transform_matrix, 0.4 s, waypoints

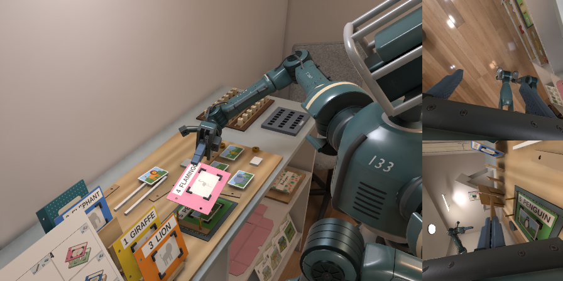R 356 -402 131, 54 82 -21, -1 -24 -97, 1. L 393 339 266, 0 0 -100, 0 -100 0, 110. Base. Camera 633 662 827, -25 -83 -49, -96 28 2
right matrix: 0.842 -0.013 0.539 0.356 -0.526 -0.240 0.816 -0.402 0.118 -0.971 -0.209 0.131; gripper: 0.001
left matrix: 1.000 0.001 0.001 0.393 0.001 -1.000 -0.001 0.339 0.001 0.001 -1.000 0.266; gripper: 0.110
base: 0.000 0.000 0.000

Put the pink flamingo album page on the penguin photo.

right matrix: 0.788 -0.170 0.591 0.346 -0.615 -0.178 0.768 -0.404 -0.025 -0.969 -0.245 0.101; gripper: 0.000
left matrix: 1.000 0.001 0.000 0.393 0.001 -1.000 -0.001 0.339 0.000 0.001 -1.000 0.265
